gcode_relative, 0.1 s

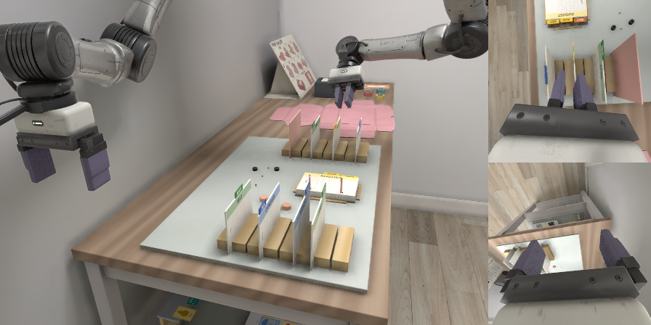R 580 -222 1005, 0 0 -100, 0 -100 0, 94. L -151 89 935, 70 -1 -72, -20 -96 -17, 18. Base. Camera 949 199 1224, -85 -34 -40, -34 94 -6

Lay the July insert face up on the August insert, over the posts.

T2 G91 G1 X-4.8 Y-3.2 Z-0.9 A-1.8 B1.9 C2.7 S17.6
